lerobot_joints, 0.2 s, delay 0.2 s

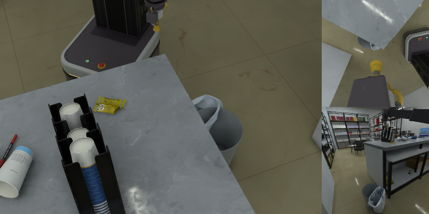R joints -45 107 202 273 0 -107 45, 691 650 1116, 0 0 -100, 0 -100 0, 40. Torso joints 528. Camera 1645 1105 2021, -57 -27 -78, -41 91 -2
{"j1.pos": -45.4, "j2.pos": 107.1, "j3.pos": 202.5, "j4.pos": 273.1, "j5.pos": 0.0, "j6.pos": -107.2, "j7.pos": 45.4, "grip.pos": 100, "t1.pos": 528.3}

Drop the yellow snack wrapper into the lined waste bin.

{"j1.pos": -40.6, "j2.pos": 104.5, "j3.pos": 214.5, "j4.pos": 283.4, "j5.pos": 0.0, "j6.pos": -104.5, "j7.pos": 40.6, "grip.pos": 100, "t1.pos": 528.3}
